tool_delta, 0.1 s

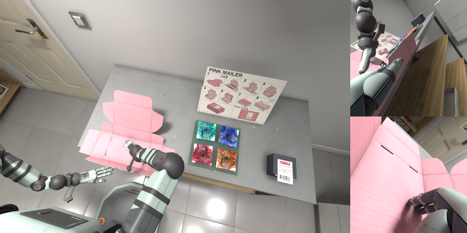R -252 1007 211, -1 100 1, -74 -1 68, 81, tips 12 -9 103, 17 88 105, 2 94 104, -10 91 102. L -408 1012 53, 35 93 -5, -86 30 -42, 25, tips 47 -87 62, 22 -120 81, 4 -129 86, -15 -122 82. Base. Camera 1819, 0 92 39, 100 0 0

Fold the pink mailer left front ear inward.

R502496506502501500500t501499500i500500500m502495502r500500500 L500500500500500500501t500499500i500500500m500500500r500500500 B500500500
